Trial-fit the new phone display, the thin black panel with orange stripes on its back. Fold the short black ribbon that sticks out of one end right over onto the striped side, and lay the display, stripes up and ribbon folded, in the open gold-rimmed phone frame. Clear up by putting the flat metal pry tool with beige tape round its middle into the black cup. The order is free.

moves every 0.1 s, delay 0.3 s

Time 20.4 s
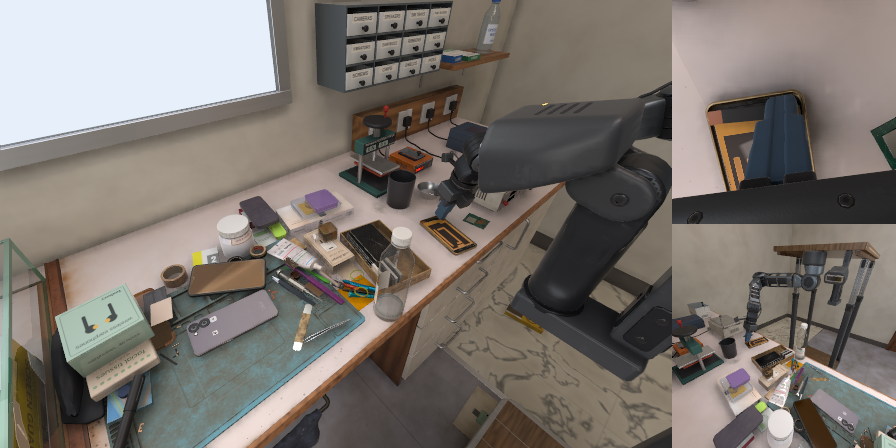C538 R575630422487596526590500543000e666545393

hold
R498490500
R494476499499502500510
R485465497498504499508
R476461494496505499511
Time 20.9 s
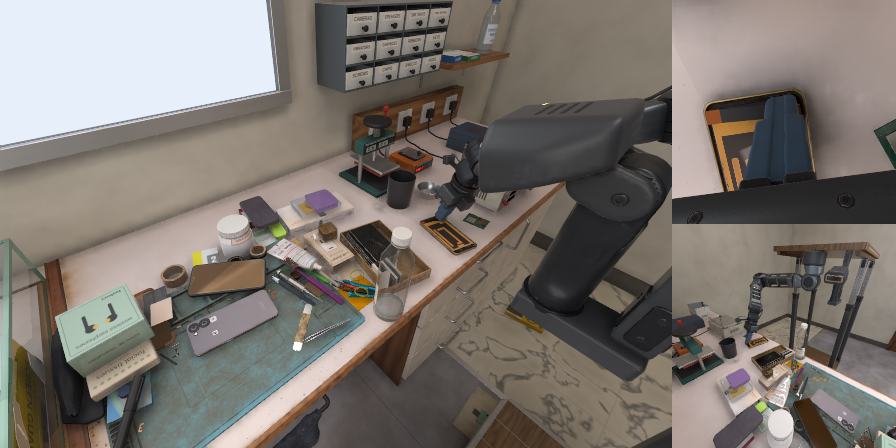C538 R575631421486595528590500543000e667546392

R469461490495506500500
R467463487495507500511
R464467483495506499500e464478516
R462472479495506499515
R461476476495506499500
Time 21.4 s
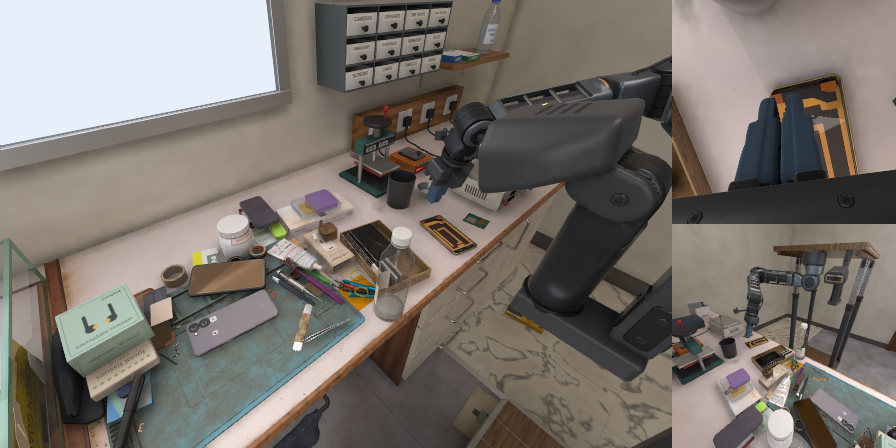C538 R564611418489597523594502535006e659536397

R461480474496506500505
R460485472496507500500
R460489470495507500505
R460492467495506500500
R460496466495506499505
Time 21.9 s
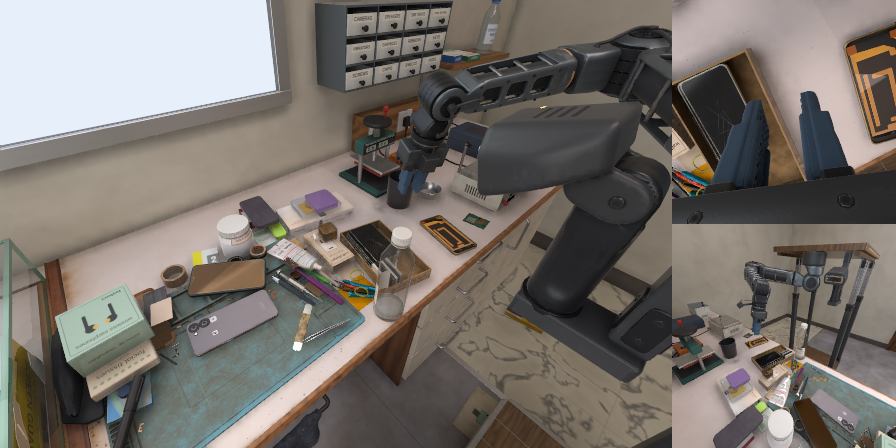C538 R543598405493598517597503524026e638528405

R461500465495506499500
R462502465495506500503
R464506464495506500500
R465509463495506500500
R466512462496506500500
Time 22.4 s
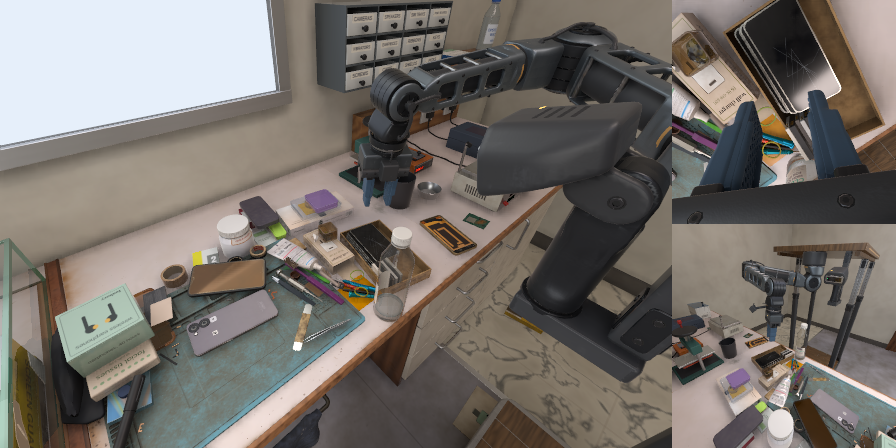C538 R521595387496600508599503512039e611527408

R467514462496506500500
R469518462495507500500
R471520462495507500500
R473523462496506500500e461523487
R475526463495506500500
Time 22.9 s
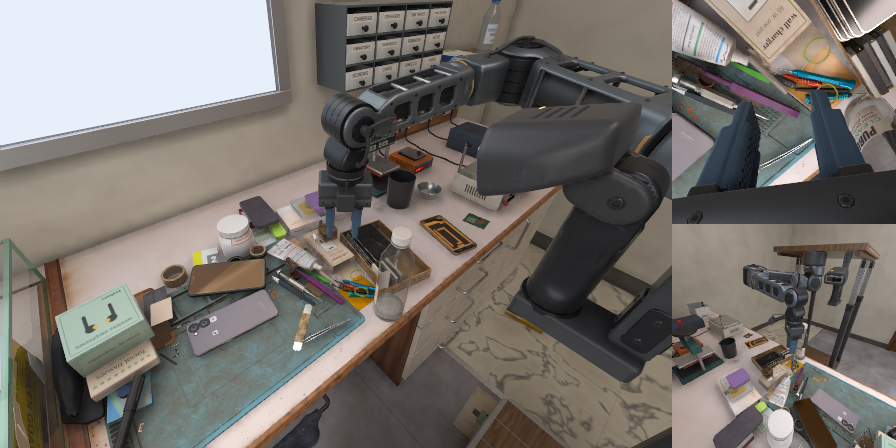C538 R502601366498600501600502500039e586532406

R478529463495506500500
R481529466496506500500
R486524473497505500500
R491517481497503500500
R496509490
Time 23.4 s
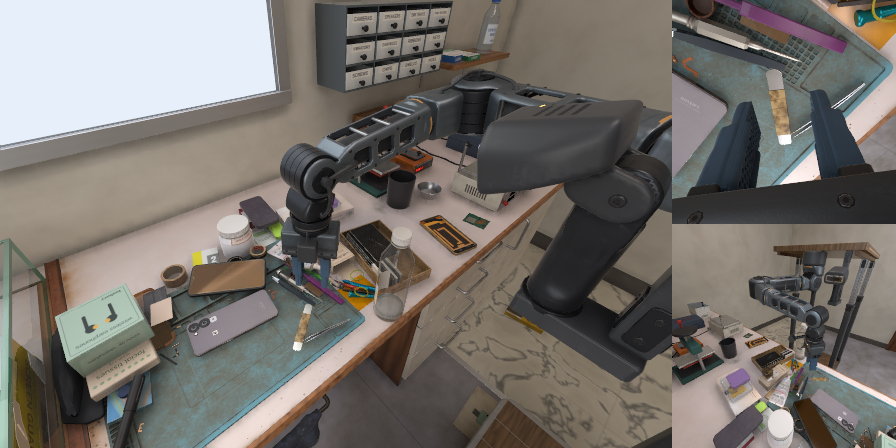C538 R488615346499600493599501487039e566544398

hold
hold
hold
hold
R500499501
hold
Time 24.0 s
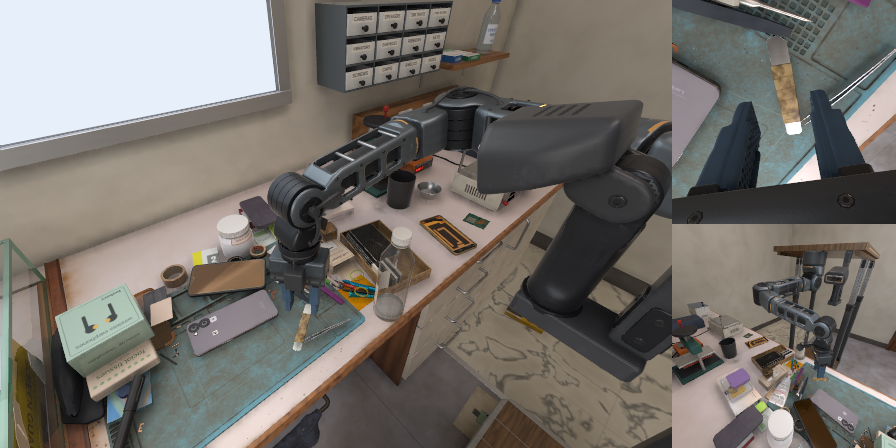C538 R484622339498599490599500484039e559550394

R501498501
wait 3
R500501501496501501500
R501502501492501502497
R501503501488500502500
R501503501485500503500
